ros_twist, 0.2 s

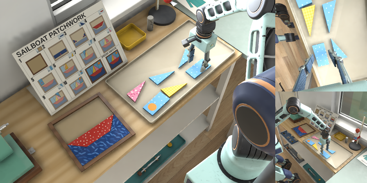R 477 -252 60, 0 0 -100, 100 9 0, 61. Base. Camera -101 482 1177, 45 -33 -83, -59 -80 -1

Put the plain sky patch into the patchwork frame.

twist: {linear: {x: -0.003, y: -0.030, z: -0.010}, angular: {x: 0.00, y: 0.00, z: 0.00}}
gripper: {position: 0.061}
cmd_vel: {linear: {x: 0.000, y: 0.000}, angular: {z: 0.00}}
